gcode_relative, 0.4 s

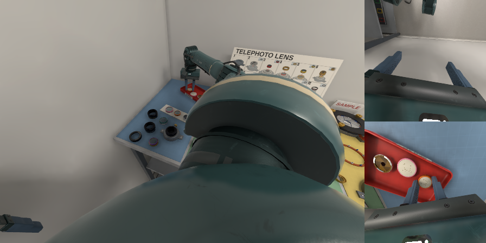R 400 -678 876, -1 -1 -100, 93 36 -1, 32. L 347 152 958, 1 1 -100, 0 100 1, 110. Base. Head -58 47. Camera 72 -67 1304, 36 -58 -73, -85 -53 0

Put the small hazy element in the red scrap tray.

T1 G91 G1 X-0.5 Y-0.4 Z-3.9 A0.0 B0.0 C0.0 S0.0
